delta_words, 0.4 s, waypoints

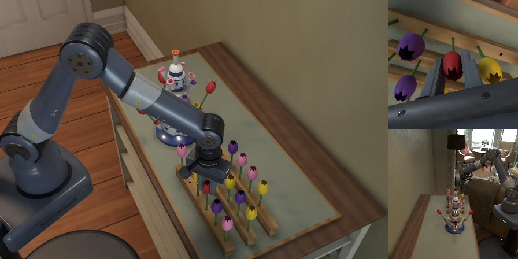R 34 914 695, -1 100 0, -87 0 49, 25. Base. Camera 1075, 0 70 71, 100 0 0

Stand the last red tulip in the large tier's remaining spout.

R right 10 up 70 away 20 tipaway 2 cw 1 tipleft 1 close 3 B500500500
